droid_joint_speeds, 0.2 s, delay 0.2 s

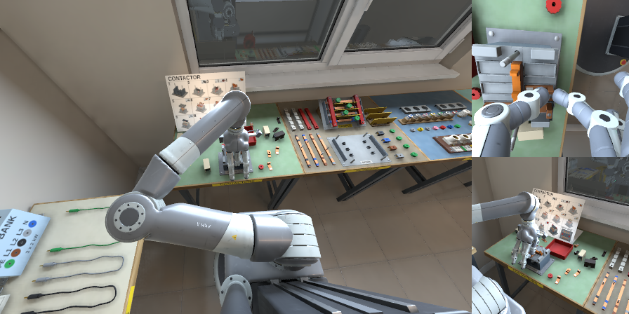R joints -86 79 -109 128 24 124 88, 407 127 107, -6 -1 -100, -100 -7 6, 3, tips 0 -14 175, 30 94 176, 0 13 178, -30 94 177. Torso joints 646. Base. Head -3 56. Camera 11 153 703, 56 -3 -83, -6 -100 0

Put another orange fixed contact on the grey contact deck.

[0.00, -0.02, -0.01, 0.00, -0.02, 0.00, -0.01, 0.96, 0.000, -0.022, 0.006, 0.000, 0.000, 0.000, 0.000, 0.031, 0.011, 0.000, 0.000, 0.000, 0.000, 0.000, 0.000, 0.00, 0.00, 0.00]
